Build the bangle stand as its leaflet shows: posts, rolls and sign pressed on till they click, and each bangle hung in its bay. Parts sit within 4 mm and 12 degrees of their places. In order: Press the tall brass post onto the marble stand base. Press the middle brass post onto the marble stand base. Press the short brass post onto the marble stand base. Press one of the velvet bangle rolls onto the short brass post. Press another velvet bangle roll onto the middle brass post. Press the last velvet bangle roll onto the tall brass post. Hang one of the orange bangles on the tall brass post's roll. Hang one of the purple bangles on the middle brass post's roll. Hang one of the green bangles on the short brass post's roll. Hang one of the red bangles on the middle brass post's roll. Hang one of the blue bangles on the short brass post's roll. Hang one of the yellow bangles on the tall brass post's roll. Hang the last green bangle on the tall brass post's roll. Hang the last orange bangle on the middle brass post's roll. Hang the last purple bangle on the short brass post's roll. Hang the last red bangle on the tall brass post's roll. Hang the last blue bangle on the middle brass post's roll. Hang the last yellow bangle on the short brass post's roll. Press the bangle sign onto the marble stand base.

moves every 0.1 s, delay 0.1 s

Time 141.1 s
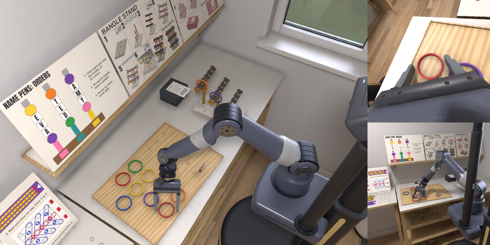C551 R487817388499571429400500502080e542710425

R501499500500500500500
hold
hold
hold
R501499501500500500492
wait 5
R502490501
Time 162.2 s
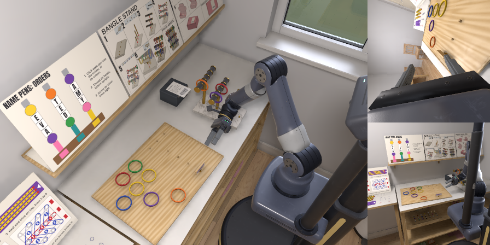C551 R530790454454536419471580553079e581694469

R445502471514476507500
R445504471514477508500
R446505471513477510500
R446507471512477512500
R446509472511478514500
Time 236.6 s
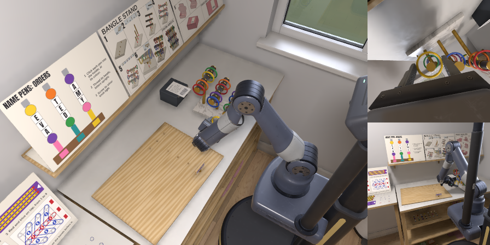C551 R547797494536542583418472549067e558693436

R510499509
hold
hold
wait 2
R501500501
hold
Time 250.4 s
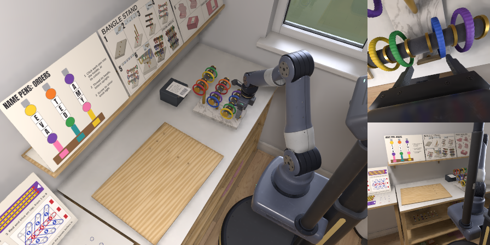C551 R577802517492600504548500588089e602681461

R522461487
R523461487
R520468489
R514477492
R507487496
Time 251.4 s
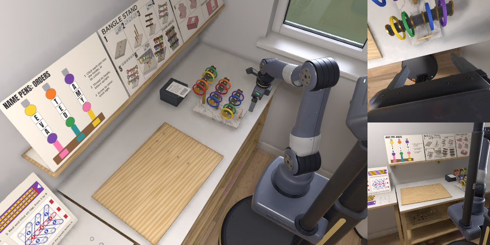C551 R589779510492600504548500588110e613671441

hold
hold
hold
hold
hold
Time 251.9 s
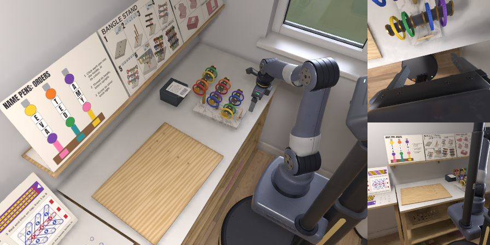C551 R589779510492600504548500588110e613671441

done
